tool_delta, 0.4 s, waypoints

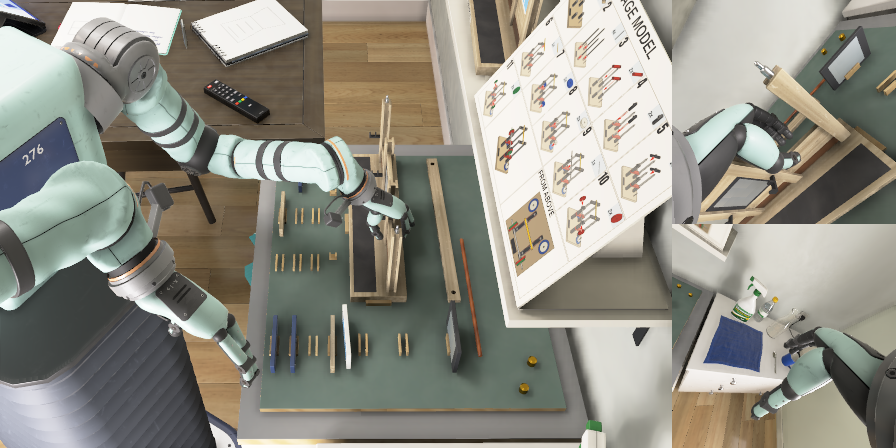R -130 653 388, 0 100 0, 85 0 -53, 81, tips 13 -10 103, 18 89 104, 3 90 105. L 97 990 827, 4 100 3, -100 4 1, 20, tips 12 -24 104, 18 -56 105, 3 -56 105. Base. Camera 1106, 0 76 65, 100 0 0

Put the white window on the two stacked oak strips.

R500500500500500500500 L544559500500500500501t500500500i500500500 B500500500
